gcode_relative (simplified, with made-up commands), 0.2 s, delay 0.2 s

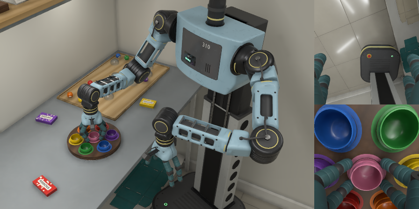R 456 -255 37, 0 0 -100, 89 -46 0, 39, tips 18 -28 131, 19 27 131, -19 27 131, -19 -28 131. L 411 151 135, 0 0 -100, 0 -100 0, 112, tips 19 66 131, 19 -66 131, -19 -66 131, -19 66 131. Base. Camera 986 787 1051, -52 -61 -59, -77 64 2

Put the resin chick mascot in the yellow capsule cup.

T1 G91 G1 X-0.1 Y-0.7 Z12.4 A0.0 B0.0 C0.0 S45.0
T1 M100 (thumb) 0.0 -1.1 0.0
T1 M100 (index) 0.0 1.0 -0.1
T1 M100 (middle) 0.0 1.0 0.0
